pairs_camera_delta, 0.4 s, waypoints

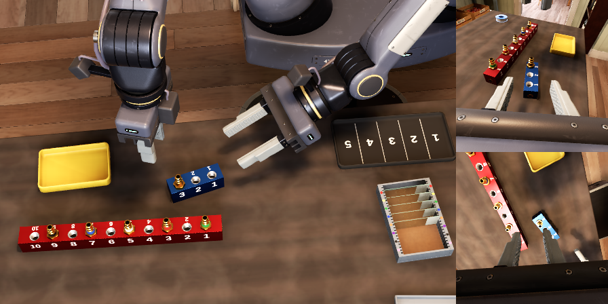R -111 -12 1125, 3 57 82, 23 -80 55, 32. L 17 -11 1215, -84 51 18, -35 -76 55, 56. Camera 1074, -3 -57 -82

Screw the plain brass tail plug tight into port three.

R: position x=+0 y=+1 z=+0 rotation rx=-0.2 ry=-0.4 rz=-0.4 | L: position x=+0 y=-2 z=-2 rotation rx=+0.0 ry=-0.4 rz=-0.1
